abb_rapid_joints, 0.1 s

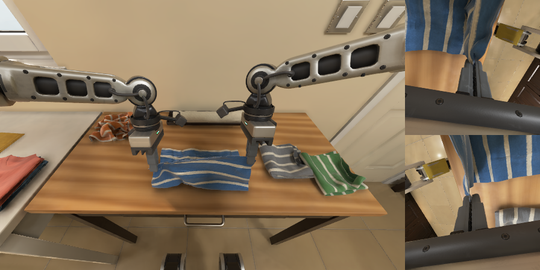R joints 115 31 -125 106 -55 75 -31, 353 -134 926, -34 -1 -94, 94 -1 -34, 2. L joints 101 37 -111 108 -67 82 -25, 342 138 905, -35 0 -94, -94 0 35, 2. Torso joints 385. Base. Head 0 46. Camera 121 0 1260, 70 0 -72, 0 -100 0
T_ROB_R: MoveAbsJ [114.7,31.1,-124.6,105.8,-55.3,75.2,-31.2], vmax, fine, tool0;
T_ROB_R: g_MoveTo 1.8;
T_ROB_L: MoveAbsJ [101.0,37.5,-110.9,108.2,-66.7,82.1,-25.4], vmax, fine, tool0;
T_ROB_L: g_MoveTo 2.4;
Set_torso [385.3];
Set_base [0.0,0.0,0.0];
Set_head [0.0,45.8];

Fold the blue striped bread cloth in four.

T_ROB_R: MoveAbsJ [112.7,28.2,-125.4,98.5,-55.4,75.2,-35.3], vmax, fine, tool0;
T_ROB_R: g_MoveTo 2.0;
T_ROB_L: MoveAbsJ [100.5,35.1,-112.2,101.6,-66.2,82.2,-30.0], vmax, fine, tool0;
T_ROB_L: g_MoveTo 1.7;
